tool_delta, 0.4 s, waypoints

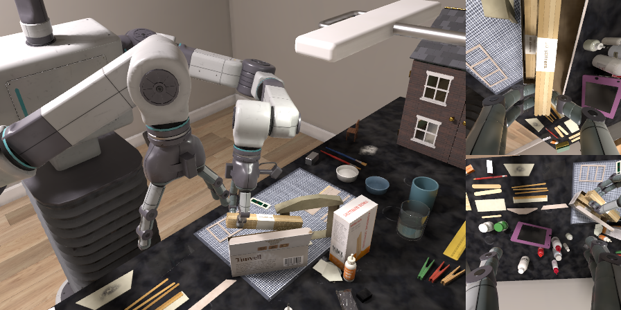R -105 403 447, 0 100 0, 76 0 65, 126, tips 0 -75 146, 12 74 147, -12 74 147. L -26 586 634, -16 96 -21, 15 -19 -97, 18, tips 0 17 144, 12 -19 146, -12 -19 146. Camera 752, -4 55 84, 100 7 0

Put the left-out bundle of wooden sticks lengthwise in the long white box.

R500500500500500500500 L505503517500500500486t500481492i500518492m500518493
